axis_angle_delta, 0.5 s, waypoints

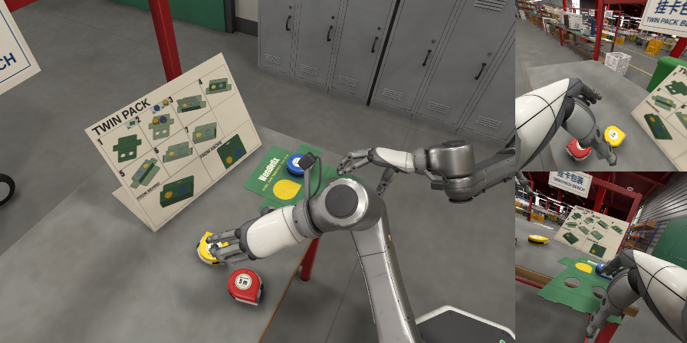R 572 -151 895, 42 26 -87, 91 -16 39, 104, tips 9 -11 133, 25 108 136, 7 112 136, -11 113 131. L 761 174 1041, 59 -33 -74, -46 -89 3, 104, tips 9 10 133, 25 -112 135, 6 -113 135, -11 -113 131. Base. Camera 583 493 1618, 26 -60 -75, -92 -40 0

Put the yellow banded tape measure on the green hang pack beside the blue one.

right position: -10.6 2.2 -3.4; rotation: -0.60 -0.30 0.75 27.0; gripper: 10.3; thumb: 0.0 0.1 0.1; index: 0.0 0.4 -0.2; middle: 0.0 0.0 0.0; ring: 0.0 -0.1 0.0
left position: 4.2 -0.2 -8.8; rotation: 0.17 0.23 0.96 16.4; thumb: 0.0 0.0 0.0; index: 0.0 0.0 0.0; middle: 0.0 0.0 0.0
base: 0.0 0.0 0.0
